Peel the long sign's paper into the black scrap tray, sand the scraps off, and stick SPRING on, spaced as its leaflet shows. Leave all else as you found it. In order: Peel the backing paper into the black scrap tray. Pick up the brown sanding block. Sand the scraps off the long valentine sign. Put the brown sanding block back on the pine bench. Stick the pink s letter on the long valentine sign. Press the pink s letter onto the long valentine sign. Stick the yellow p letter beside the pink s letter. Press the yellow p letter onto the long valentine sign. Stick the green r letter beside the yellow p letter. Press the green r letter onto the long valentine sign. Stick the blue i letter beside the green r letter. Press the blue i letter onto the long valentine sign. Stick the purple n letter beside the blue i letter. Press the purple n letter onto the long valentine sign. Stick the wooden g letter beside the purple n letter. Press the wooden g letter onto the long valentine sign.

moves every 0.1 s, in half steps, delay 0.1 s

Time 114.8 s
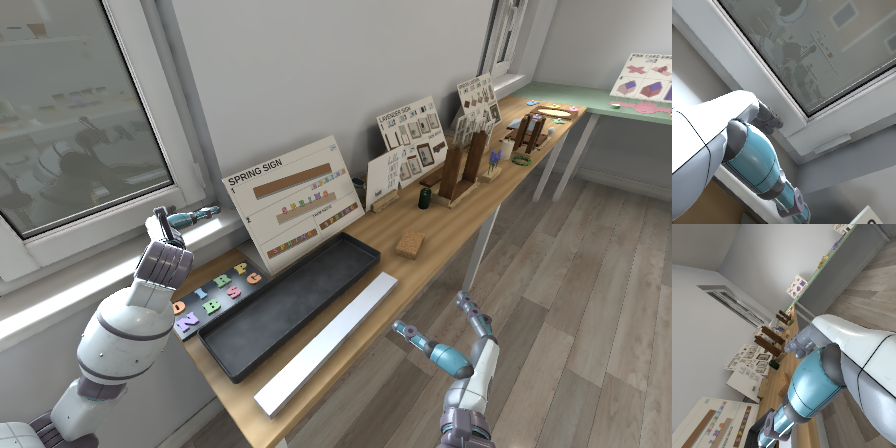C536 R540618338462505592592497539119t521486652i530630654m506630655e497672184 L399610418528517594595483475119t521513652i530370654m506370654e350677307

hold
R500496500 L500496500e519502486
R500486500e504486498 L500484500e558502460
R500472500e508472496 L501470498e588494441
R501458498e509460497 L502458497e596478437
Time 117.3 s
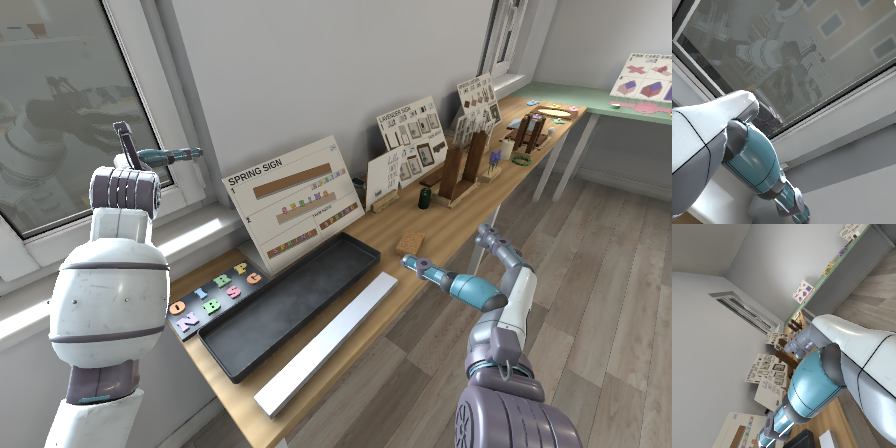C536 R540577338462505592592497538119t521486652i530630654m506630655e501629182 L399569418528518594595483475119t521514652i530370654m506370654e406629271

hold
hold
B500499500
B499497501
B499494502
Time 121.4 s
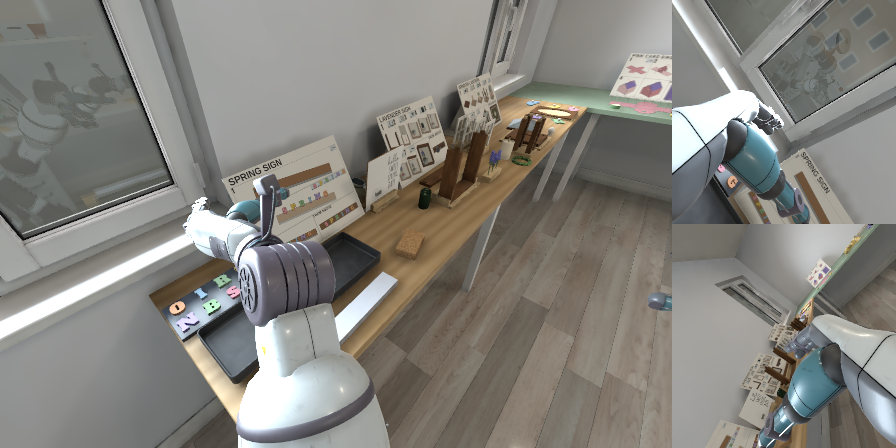C536 R614577321439505579579497561119t521486652i530630654m506630655e619629160 L457569361503517598599483500119t521514652i530370654m506370654e504629221

B494468510
B494470509
B495472509
B495474508
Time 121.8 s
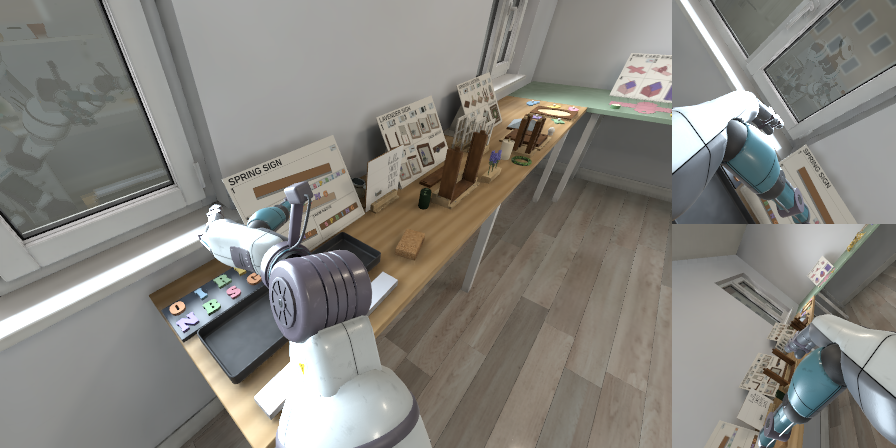C536 R623577320437505577577497563119t521486652i530630654m506630655e631629159 L465569356500517598599483503119t521514652i530370654m506370654e515629217

B495476508
B496478507
B496480506
B497482505
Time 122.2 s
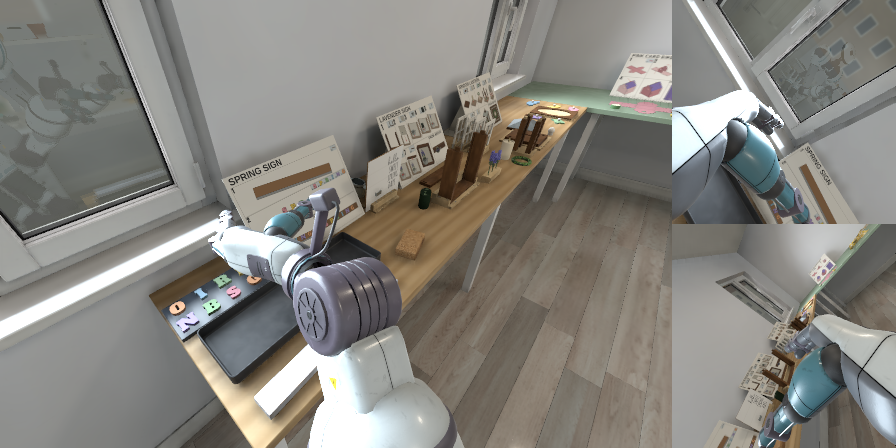C536 R629577320435505576576497565119t521486652i530630654m506630655e640629159 L470569352498517598598483505119t521514652i530370654m506370654e523629215

B497485505
B498487505
B498489504
B498492502
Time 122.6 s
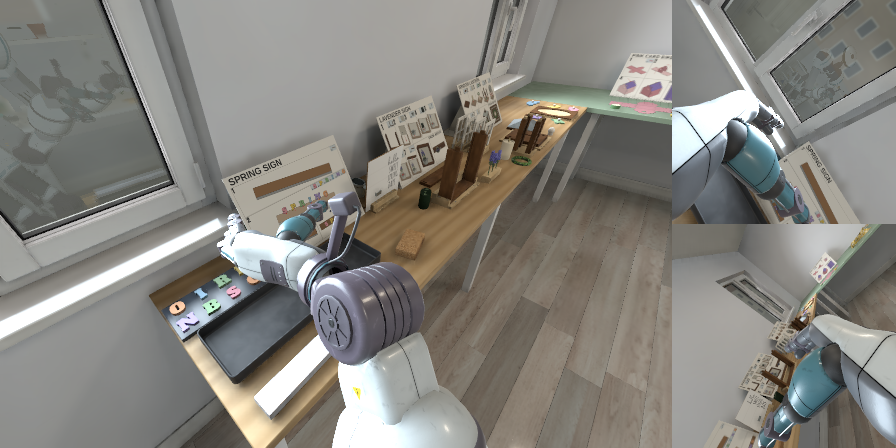C536 R632577320434505575575497566119t521486652i530630654m506630655e646629159 L473569350496517598598483507119t521514652i530370654m506370654e528629213

B499495501
B499497501
B501498502
B503496506
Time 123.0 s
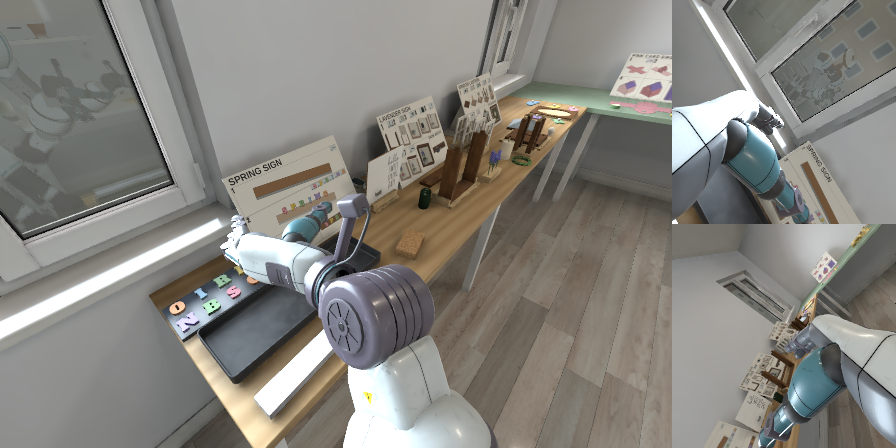C536 R634577320434505575575497566119t521486652i530630654m506630655e647629159 L474569349496517598598483507119t521514652i530370654m506370654e529629213

B508492512
B512487519
B516482525
B520478531
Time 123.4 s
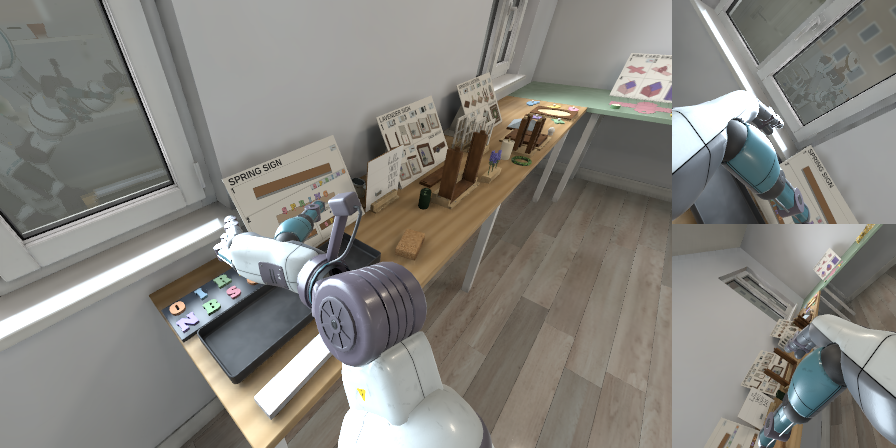C536 R631576327431505572572496569119t521486652i530630654m506630655e652629169 L470569350492517598598483511119t521514652i530370654m506370654e531629217

B524474536
B527471541
B529468545
B532466549
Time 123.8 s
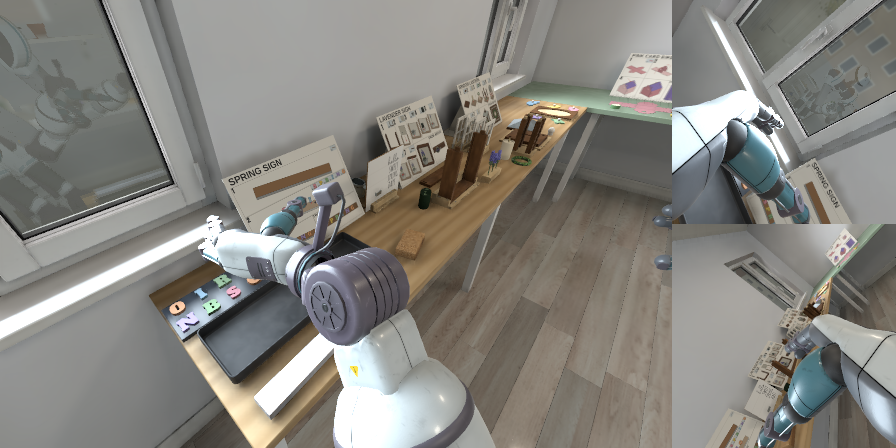C536 R624576346424505565564496576119t521486652i530630654m506630655e662629193 L462569352482517597596483521119t521514652i530370654m506370654e536629227

B534465552
B536464555
R499502502498500499500 B537462556
B537462556
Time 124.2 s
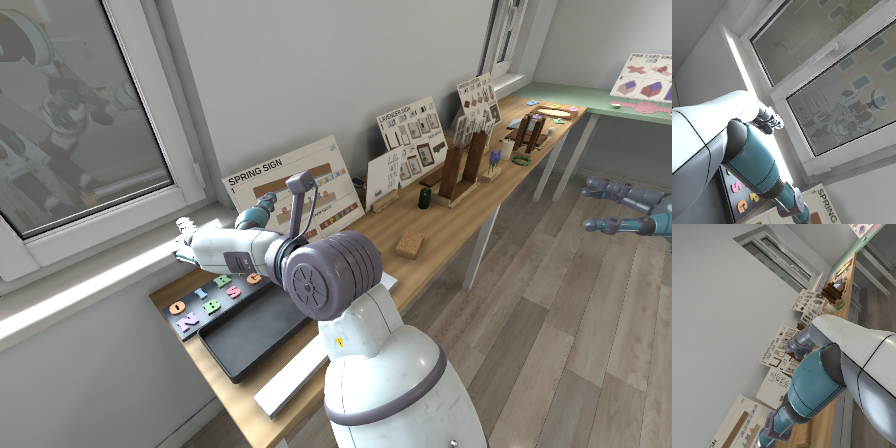C536 R609577372415505552552497585119t521486652i530630654m506630655e670629227 L448569353468517593592483535119t521514652i530370654m506370654e541629241

B536462555
B536463555
B535464553
B533466550
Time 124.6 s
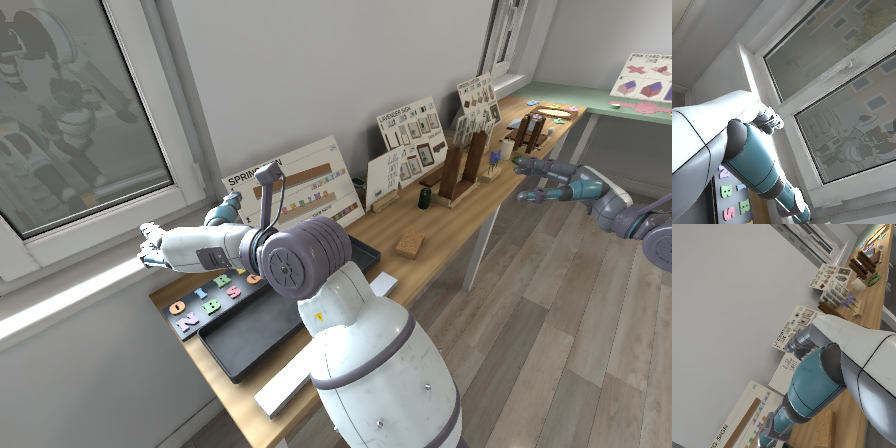C536 R591577396408505538538497592119t521486652i530630654m506630655e673629262 L434569352453517587585483549119t521514652i530370654m506370654e543629255

B530468547
B528470543
B524473538
B521477533
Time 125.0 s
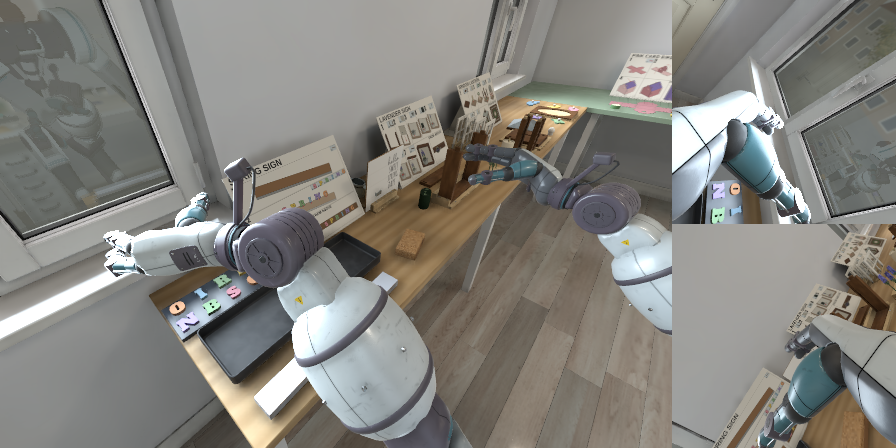C536 R572577414404505526526497597119t521486652i530630654m506630655e672629290 L423569350442517580578483560119t521514652i530370654m506370654e544629267

B517481527
B514486521
B509490514
B505494508
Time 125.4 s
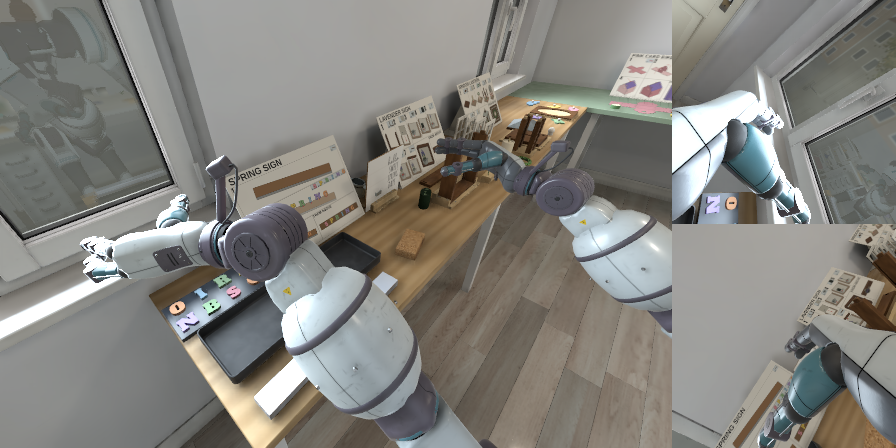C536 R561577422402505519519497598119t521486652i530630654m506630655e670629304 L417569348437518575573483566119t521514652i530370654m506370654e543629274

hold
hold
hold
hold
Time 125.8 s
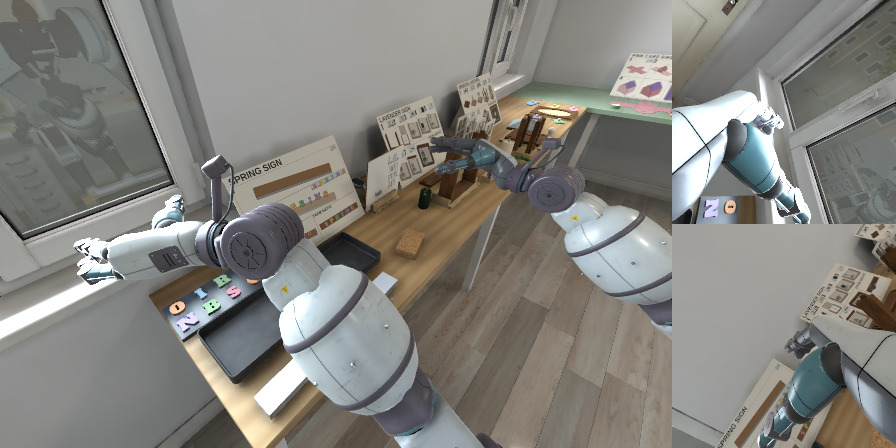C536 R560577423402505518518497598119t521486652i530630654m506630655e670629305 L416569347436517575573483566119t521514652i530370654m506370654e544629274

R499500502
hold
hold
hold
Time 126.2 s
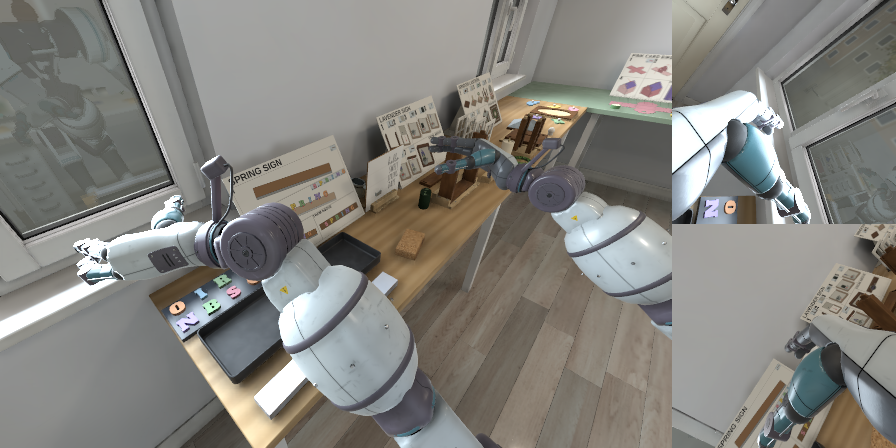C536 R560577423402505518518497598119t521486652i530630654m506630655e670629305 L416569348436517575573483566119t521514652i530370654m506370654e543629274

hold
Ri499500500m500492500
Ri496500500m500468494
Ri493500499m501438471
Ri493500499m502436445
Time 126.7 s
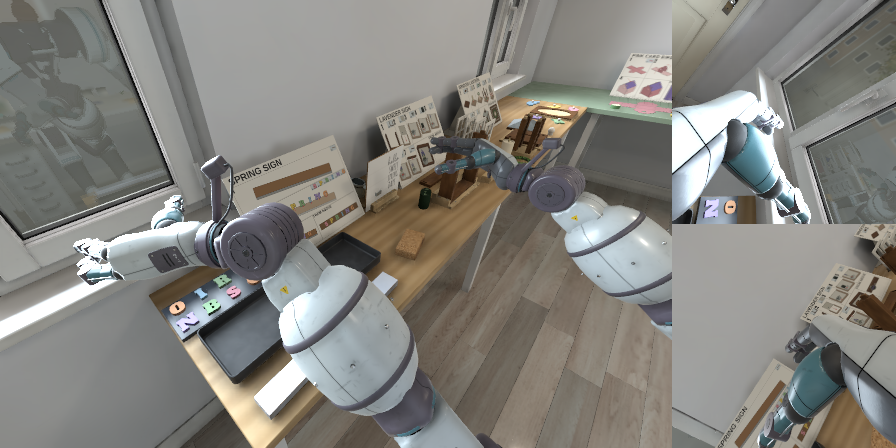C536 R560577423402505518518497598105t521486652i526629653m506595647e670629305 L416569348436517575573483566119t521514652i530370654m506370654e543629274

hold
hold
Rm501497491
Rm501499493
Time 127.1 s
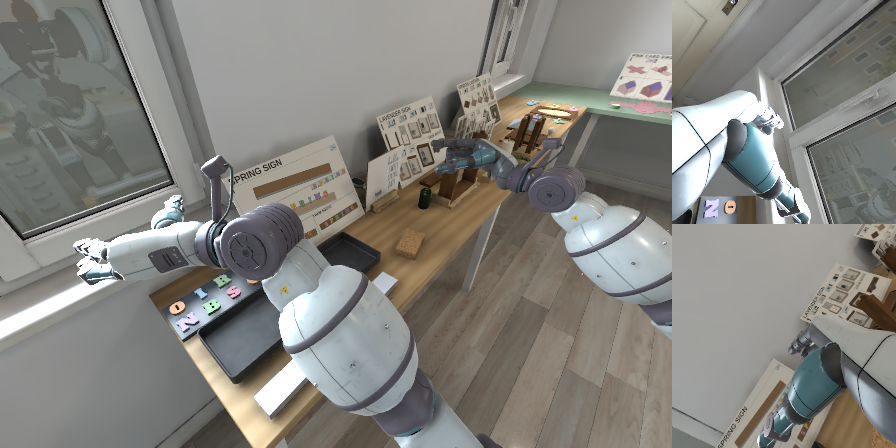C536 R560577423402505518518497598085t521486652i522629653m508555599e670629305 L416569348436517575573483566119t521514652i530370654m506370654e543629274

hold
hold
R498498499499500502500
R495496497497498505500
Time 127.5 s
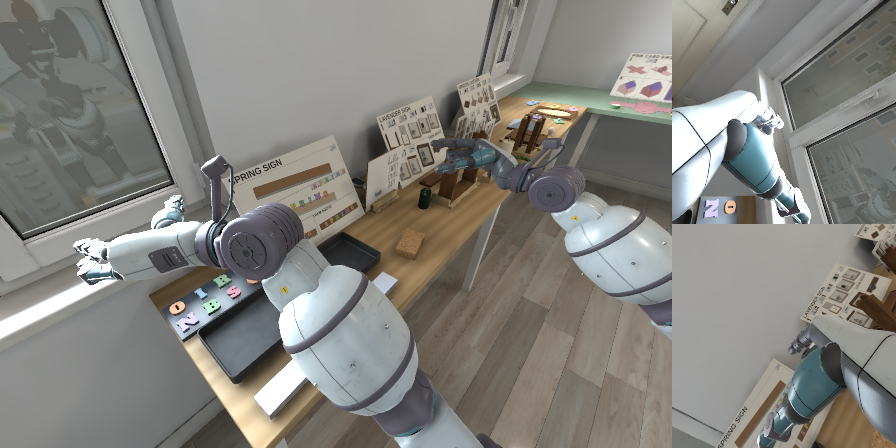C536 R560577423402505518518497598085t521486652i522629653m509555593e669629305 L416569348436517575573483566119t521514652i530370654m506370654e543629274

R490490493496496509500
R484486492494494515500
R481482489492492519500e500498507
R478478485487490523500
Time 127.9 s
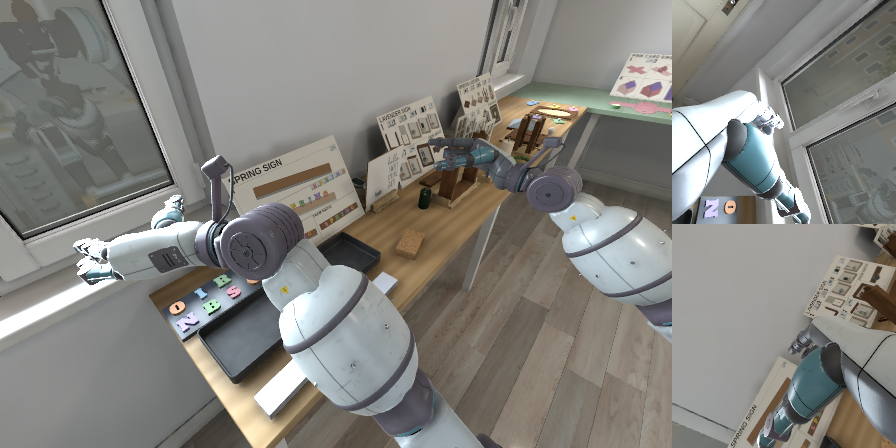C536 R557574421401496514514503599085t521486652i522629653m509555593e668629306 L416569348436517575573483566119t521514652i530370654m506370654e544629274

R477474484487488527500
R475470483483486532500e498498511
R473466482481484535500e503494514
R475462480476482539500e500496514
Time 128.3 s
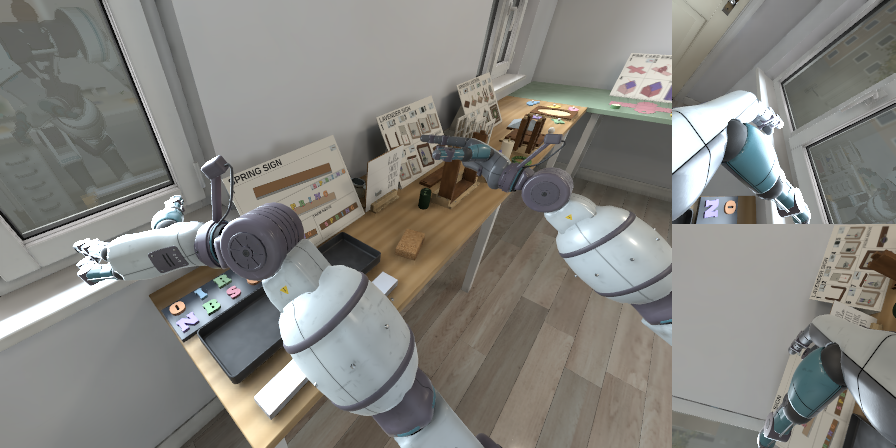C536 R552567417403476506502516599085t521486652i522629653m509555593e668629308 L416569348436517575573483566119t521514652i530370654m506370654e544629274

R476460479474480543500
R476458479471478546500e494500515
R478456483468476548500e493498517
R480458487464476550500e495496518
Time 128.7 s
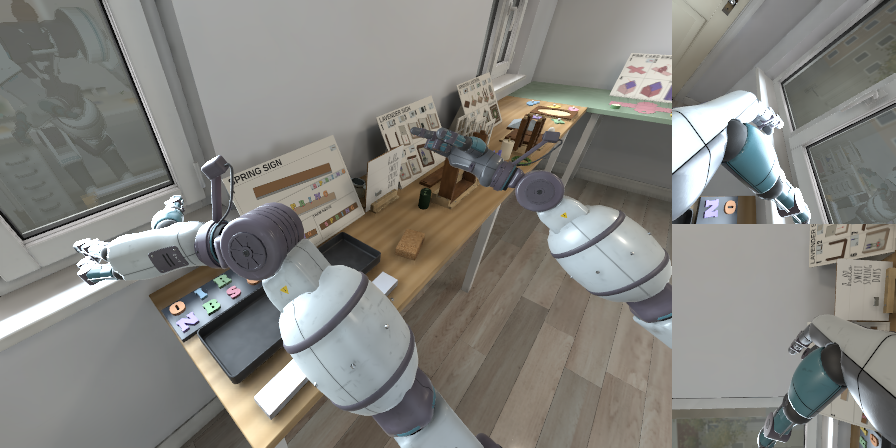C536 R547557413415447500479534592085t521486652i522629653m509555593e666629311 L416569348436517575573483566119t521514652i530370654m506370654e544629274

R485458490460474552500e492496519
R486460493456472555500e492498519
R489464498452472557500e491498520
R491470503449470557500e491496520
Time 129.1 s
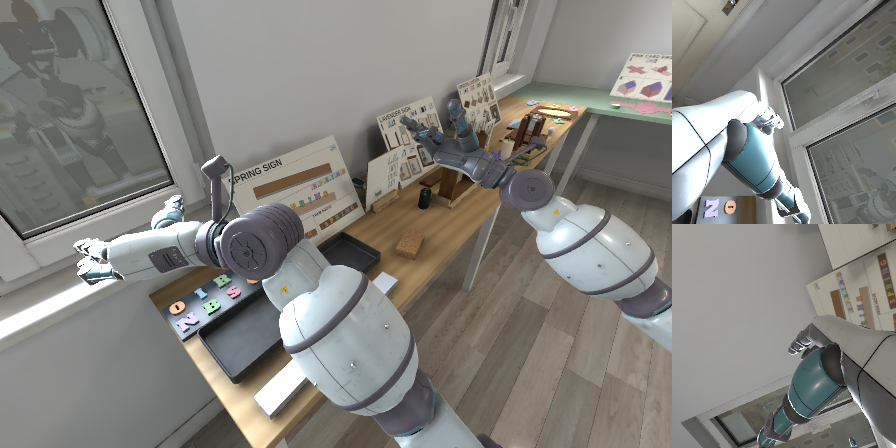C536 R546547412441420507447545572085t521486652i522629653m509555593e663629315 L416569348436517575573483566119t521514652i530370654m506370654e544629274

R490476508445468557500e490496522
R490484515442468557500e487496523
R488496518438468557500
R485506522436468556500
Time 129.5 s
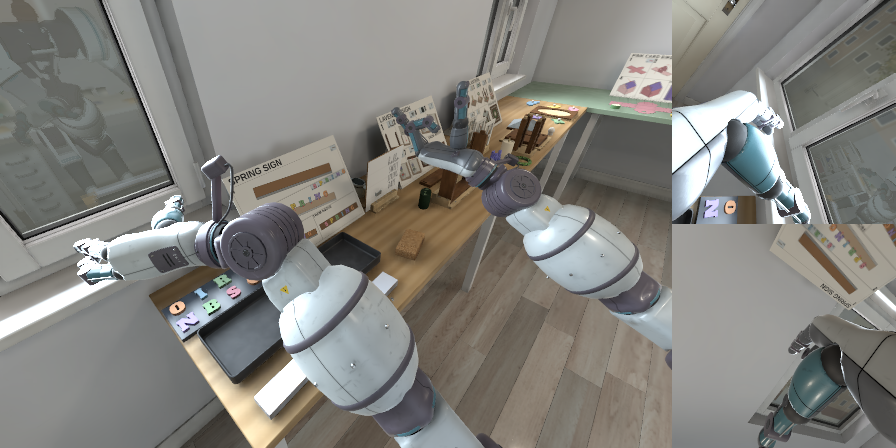C536 R545543416472410533416540537085t521486652i522629653m509555593e661628319 L416569348436517575573483566119t521514652i530370654m506370654e544629274

R482516524431466555500e487496523
R475528526430466554500e492492526
R470538526427466554500
R463550523424468552500
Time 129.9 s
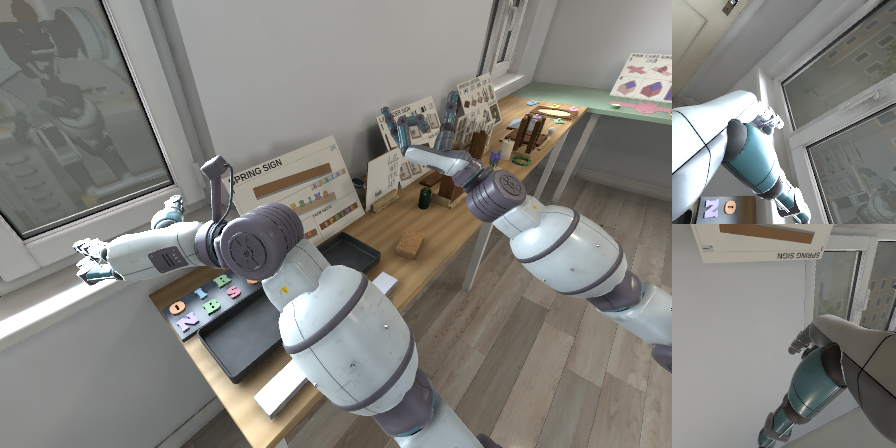C536 R541549423492430570401512501085t521486652i522629653m509555593e657628323 L416569348436517575573483566119t521514652i530370654m506370654e544629274

R456560516421468548500
R448568509421468546500
R442576500418470543500e494488530
R439580490417472541500e495486533
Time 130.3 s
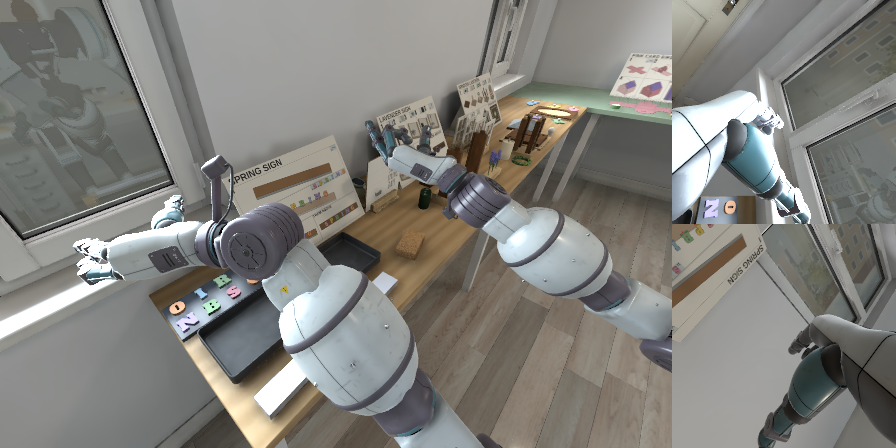C536 R531565426489476596405473483085t521486652i522629653m509555593e654627327 L416569348436517575573483566119t521514652i530370654m506370654e544629274

R437584479417474538500e496486531
R435588468416476535500e494488527
R434588455415478529500e493486529
R434586444416478525500e493486529
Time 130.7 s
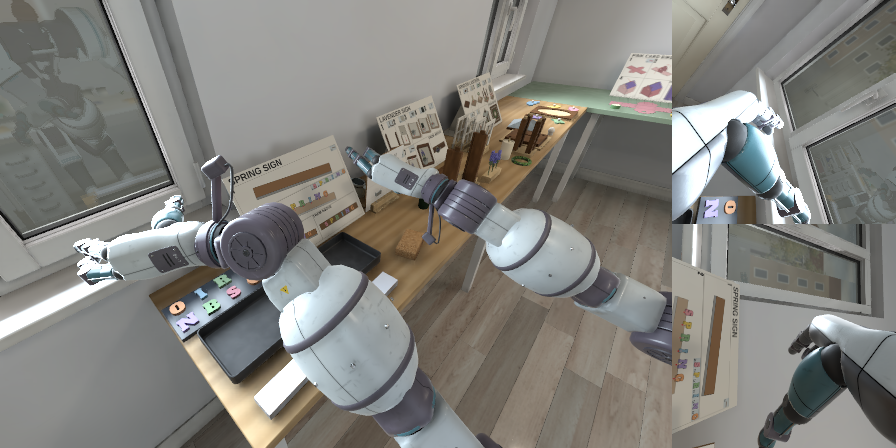C536 R517585419473529592419442494085t521486652i522629653m509555593e652626332 L416569348436517575573483566119t521514652i530370654m506370654e544629274

R438584434418480522500e494488527
R443580428418482517500e494488527
R448574419419486513500e492486526
R454568411421488510500e493486524
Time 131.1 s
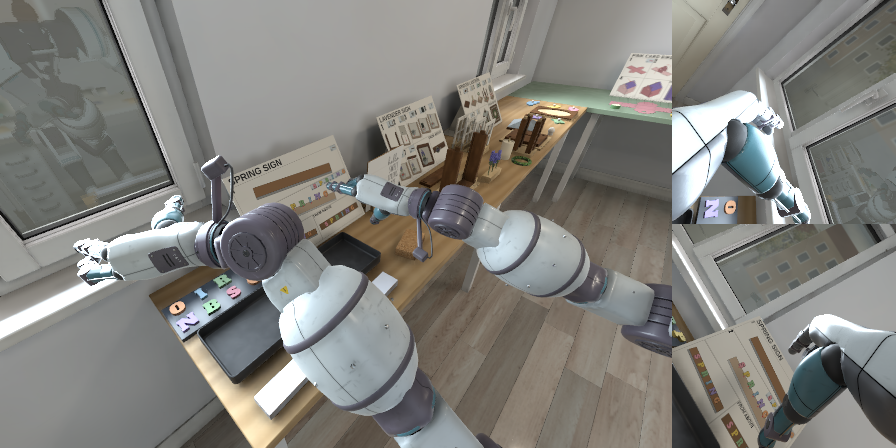C536 R504604403457569558426436521085t521486652i522629653m509555593e649624336 L416569348436517575573483566119t521514652i530370654m506370654e543629274

R461560408425488507500e494486523
R467556406427488504500e494488523
R473546407431490499500e493488522
R481542407436492495500e493488522
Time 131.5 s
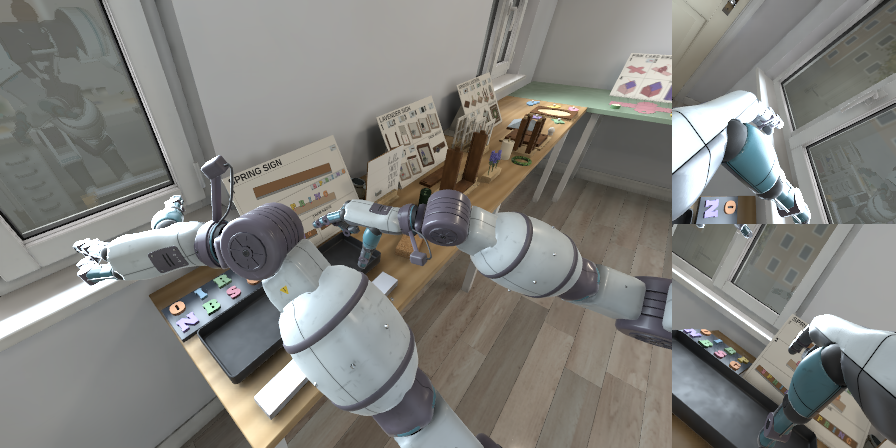C536 R497617382452587514425451545085t521486652i522629653m509555593e648622340 L416569348436517575573483566119t521514652i530370654m506370654e544629274

R486534411440492493500e494490520
R492530412442494492500e493492517
R496522417448494491500e493490517
R498518424452494489500e494490515
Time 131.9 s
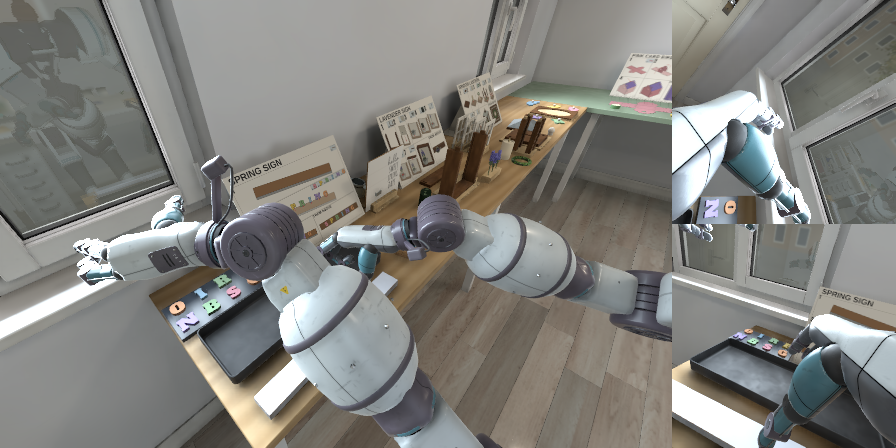C536 R495624362457587476421477557085t521486652i522629653m509555593e646621343 L416569348436517575573483566119t521514652i530370654m506370654e543629274

R501514431457494488500e493492514
R503510439462496489500e494494513
R505510446466496489500e496494509
R507506454471496490500e496494509
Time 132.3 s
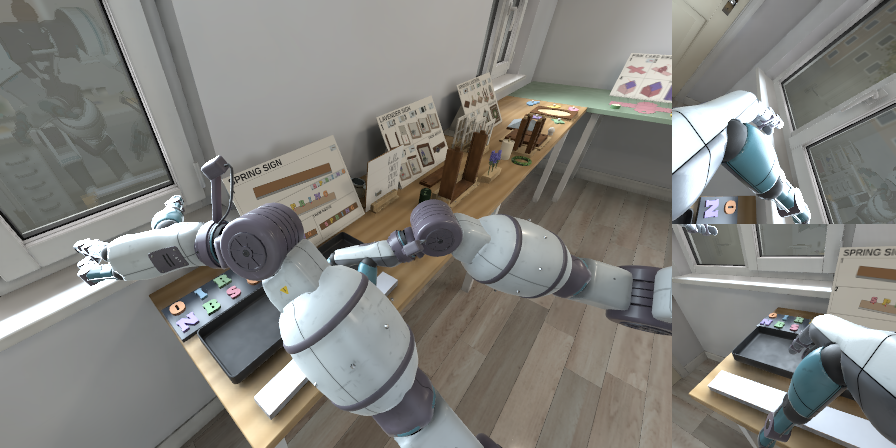C536 R496626347465580452419500558085t521486652i522629653m509555593e645620345 L416569348436517575573483566119t521514652i530370654m506370654e544629274

R506504458477496492500e497494508
R505504467481498492500e497496508
R504500476485498494500
R504500483489498495500
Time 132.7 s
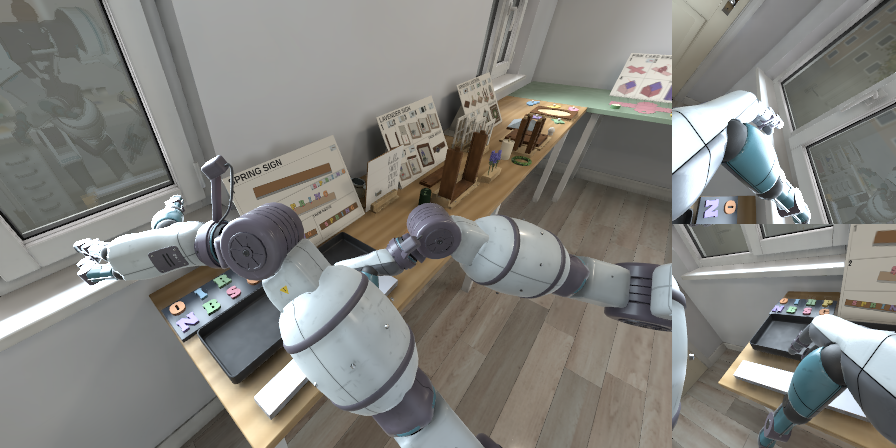C536 R497626340470574440418512556085t521486652i522629653m509555593e645619346 L416569348436517575573483566119t521514652i530370654m506370654e544629274

R502500489492498497500
hold
hold
R500500500
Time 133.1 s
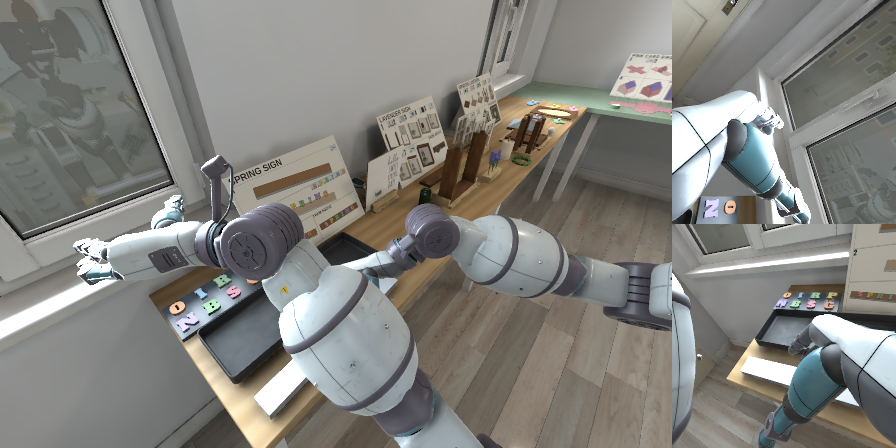C536 R498626338472572437418515555085t521486652i522629653m509555593e644619346 L416569348436517575573483566119t521514652i530370654m506370654e543629274

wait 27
Li498500500m500510500
Li496500500m500537493
Li493500499m501565468
Li494500499m502562450
Lm503537448
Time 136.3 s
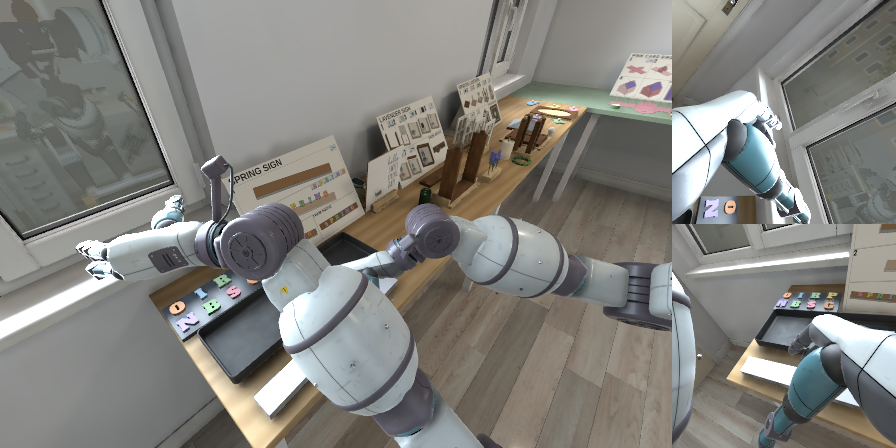C536 R498626338472572437418515555085t521486652i522629653m509555593e644619346 L416569348436517575573483566091t521514652i523371653m506433626e544629274

hold
Li499500500m501501488
Lm500500496
hold
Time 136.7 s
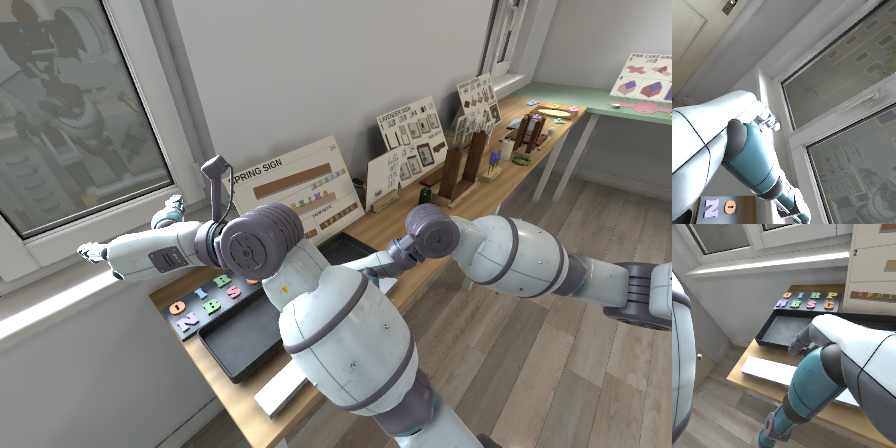C536 R498626338472572437418515555085t521486652i522629653m509555593e644619346 L416569348436517575573483566086t521514652i522370653m509445594e544629274

Rt500503501i500490502 L502504497497504501500t500497501i500510502e490510483
R500502500t500506501i500486502 L507512490492510504500t500494501i500514502e465532448
R500504500t500509501i500485501 L511524483487518508500t500491501i500515501e436552406
R499506497t500511500i500488500 L515534478483526510500t500489500i500512500e409562371
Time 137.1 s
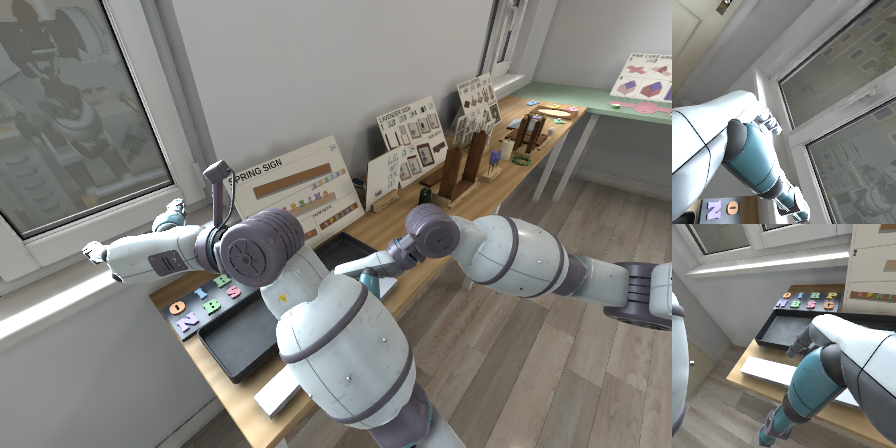C536 R498627338472572437418515555072t522492653i522616655m509555593e645619346 L418571346440519578577488562073t522508653i522384655m508445593e537635265

R498506499t500511500i500495500 L517536475481530511500t500489500i500511500e391556351
R500508500t500511500i500497500 L520538475481530511500t500489500i500511496e380542342
R500506500t500508501i500491501m500500499 L520536477481532511500t500489500i501511490e380526342
R500506500t500502500i500499500 L521538476479532513500t500490499i502510485e401512354
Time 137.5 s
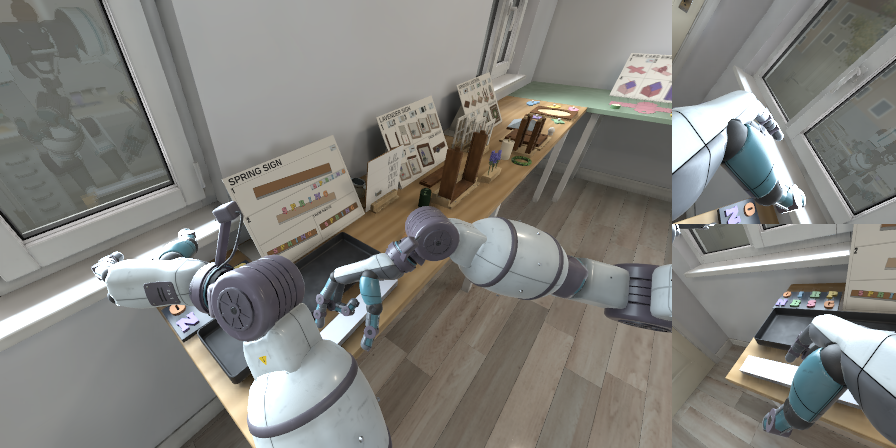C536 R498628338472572437418515555056t522505653i522608655m509555593e645619345 L422579342454526585588502547052t522494653i522400650m508445593e515643235

R500506500t500502500i500499500 L521540476478534512500t500490494i502509485
R502508501i500504500 L521540476478534512500t501489486i502509490
R502506501 L521538476478534512500t502489482i501509496e451488387
R500508500m500500501 L521538476478534512500t502491486i502510499e450482389
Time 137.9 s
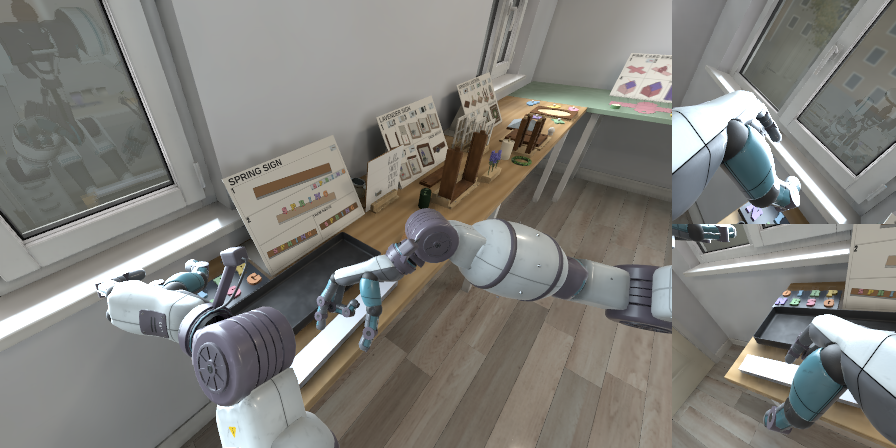C536 R498629338472572437418515555054t522507653i522609655m509555592e645620345 L427587337471536589596516525031t523480641i525412635m508445593e503643210

R499506497 L521538476479534513500t501492493i501510500e438472388
R501508498501500498500 L521538476479534513500t500491498i501505500
R500506500 L521538476478534512500t500491499i500505500
R500506500 L520538477478534512500i500504500
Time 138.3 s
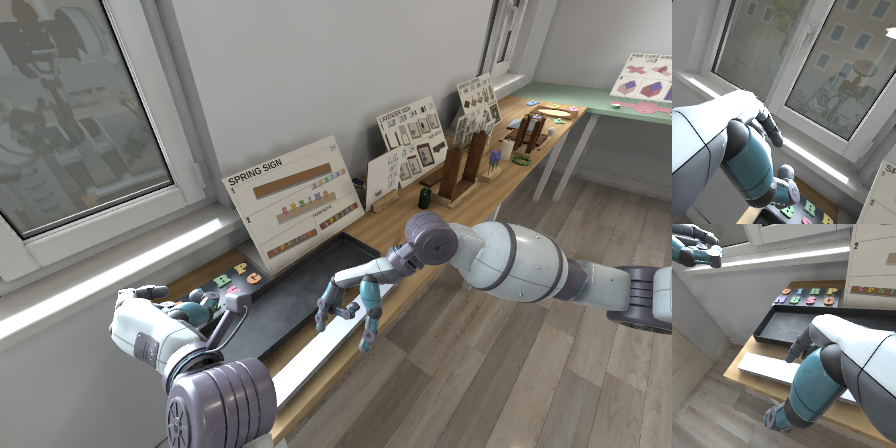C536 R498631338472573438418515555054t522507653i522609655m509555593e645620345 L432596333487548587596527499016t524469634i526420635m508445593e490636188

R500508500 L522538478479534513500t500494500
R500508500 L522538478479534513500t500493500
R500506500 L522538478478532512500t500500499i500504499m500500499e412418416
R500506500 L522538478478532512500t501493496i502510495m501500497
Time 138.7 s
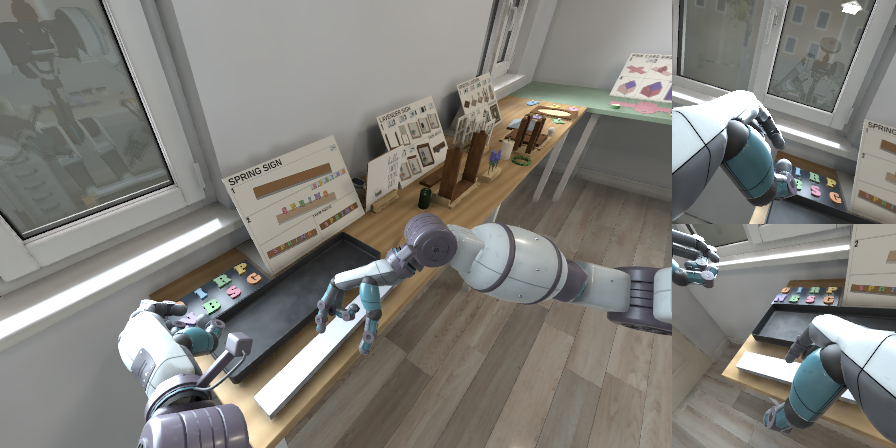C536 R498632338472573438418516555054t522507653i522609655m509555593e645620344 L438604328501560580591533474007t524462633i526424635m508445593e474623170

R500508500 L522538478478534512500t500501500i500500499m501500500
R500508500 L523540480478534512500t500498501i500497501m500500501
R500506500 L521536480477534513500t500501501i499496502
R502506501 L522538481478532512500t501493497i501506498m500500498
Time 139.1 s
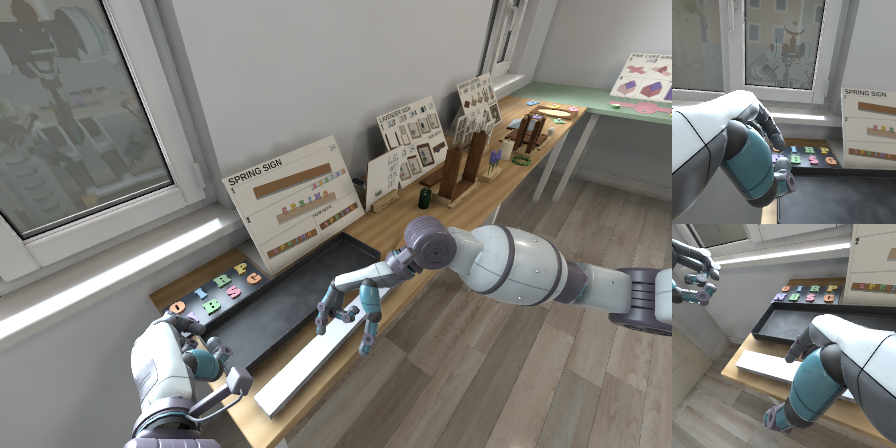C536 R498633338472573438418515555054t522507653i522609655m509555593e646620344 L443613324512572568578535449006t524461633i527425635m509445593e458605159

R502508501 L522538481478532512500t500498500i500499500m500500501
R500508500 L524538482478534512500i500498501m500500501
R500506500 L522536481479534513500t499502502i499495502
R499506502 L522538481478532512500
